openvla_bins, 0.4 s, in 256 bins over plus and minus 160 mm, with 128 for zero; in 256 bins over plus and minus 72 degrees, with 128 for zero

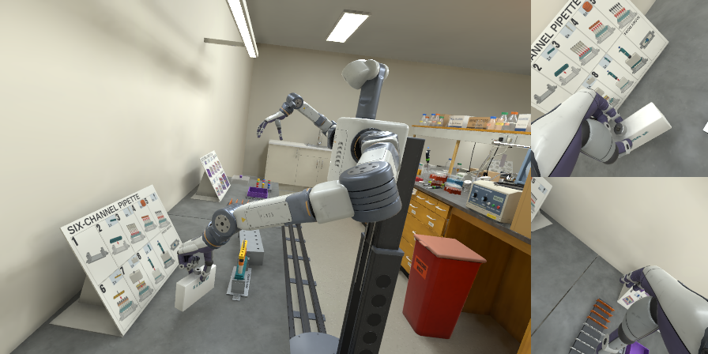R 24 -211 1424, -12 97 22, -99 -11 -4, 96, tips 15 -12 123, 21 106 124, 4 106 125, -13 107 122, -28 104 102. L -191 268 754, -12 97 22, 88 20 -42, 14, tips 15 -25 124, 15 -65 125, 7 -44 68, -10 -40 60, -21 -40 54. Base. Camera 565, 12 -97 -22

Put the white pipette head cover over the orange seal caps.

128 128 128 128 128 128 255 128 128 128 128 128 128 128 128 128 128 128 128 128 128 128 139 75 123 128 125 128 0 128 128 128 128 128 128 128 128 126 128 128 127 127 128 126 128 128 128
